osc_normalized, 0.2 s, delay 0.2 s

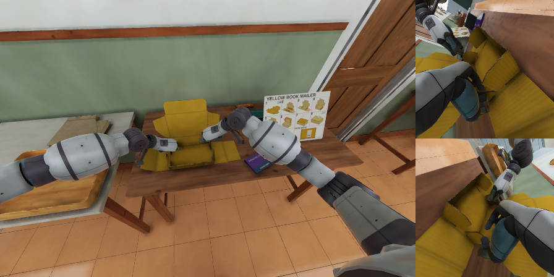R 712 -113 872, 45 -6 -89, 3 100 -5, 11, tips 24 36 133, 26 80 135, 8 54 93. L 721 126 819, 51 5 -86, -3 100 4, 0, tips 24 -47 132, 28 -65 135, 9 -56 78. Base. Head -9 47. Camera 184 -12 1460, 67 -10 -73, -15 -99 0

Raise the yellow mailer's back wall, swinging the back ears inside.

[0.000, 0.019, -0.047, 0.008, -0.046, 0.014, 0.81, 0.000, 0.000, 0.000, 0.000, 0.000, 0.000, 0.000, 0.000, 0.000, -0.002, 0.000, -0.001, -0.007, -0.026, -0.001, 1.00, 0.000, 0.000, 0.000, 0.000, 0.000, 0.000, 0.000, 0.000, 0.000, 0.000, 0.000, 0.000, 0.000, 0.000]
